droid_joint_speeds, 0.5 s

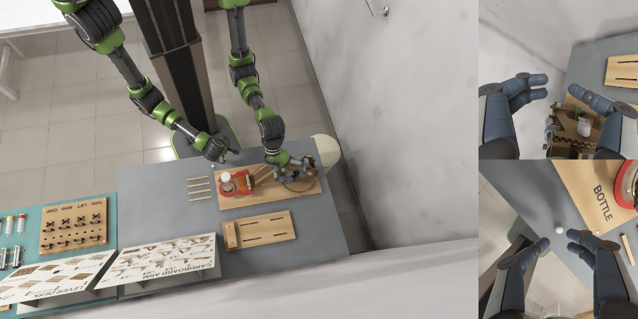R joints -28 2 83 38 -97 74, 380 11 862, 0 0 -100, 70 -71 0, 26, tips 0 -22 146, 12 21 147, -12 21 146. L joints -8 11 102 4 -79 64, 683 202 1099, 75 43 -51, -3 -74 -67, 28, tips 0 23 130, 12 -22 131, -12 -22 131. Torso joints 780. Base. Camera 879 -124 2096, -34 15 -93, 43 90 -1

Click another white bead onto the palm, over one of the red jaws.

[0.00, 0.00, 0.00, 0.00, 0.00, 0.00, 0.79, 0.000, 0.000, 0.000, 0.000, 0.000, 0.000, 0.000, 0.000, 0.000, 0.22, 0.07, -0.08, 0.14, 0.07, 0.85, 0.78, 0.000, 0.000, 0.000, 0.000, 0.000, 0.000, 0.000, 0.000, 0.000, 0.000, 0.000, 0.000, 0.000]
